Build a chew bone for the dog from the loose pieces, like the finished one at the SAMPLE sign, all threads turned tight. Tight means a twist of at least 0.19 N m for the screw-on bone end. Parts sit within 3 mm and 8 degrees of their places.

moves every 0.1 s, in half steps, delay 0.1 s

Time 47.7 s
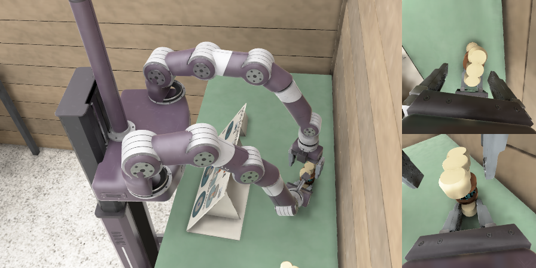C545 R571813480543555572586500448036e512721434 L563795482501600499579499439093e524680496

L433502542
L456504564
L489504575
L521502572
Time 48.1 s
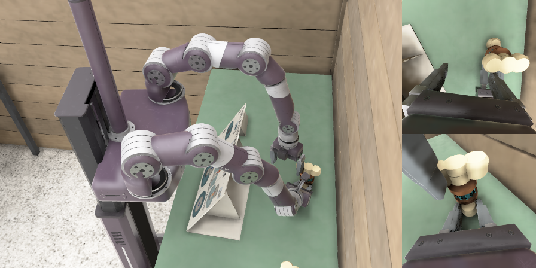C545 R571813480543554572586500448036e512721434 L551795492501600499579498439094e524674502

L549502554
L571502528
L574502495
L565500462
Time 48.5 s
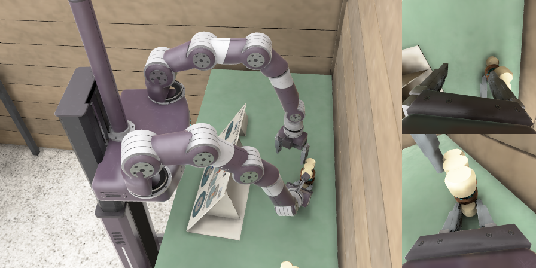C545 R571813480543554572585501448036e512721434 L563795501500600499579500438093e527680508

L542500436
L513500423
L477502428
L448502440
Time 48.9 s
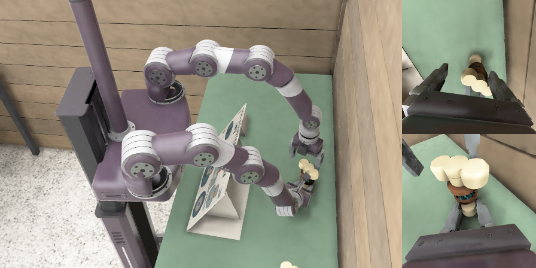C545 R571813480543554572585500448036e512721434 L568795487500600500579500439093e526684499

L429502468
L422502503
L431502534
L449502561
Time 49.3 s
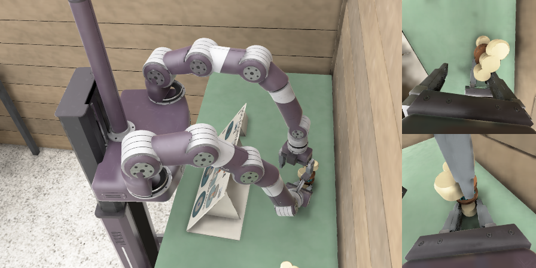C545 R571813480543555572586500448036e512721434 L554795486501600499579499439094e523677496

L483502574
L515502577
L546502560
L565502534
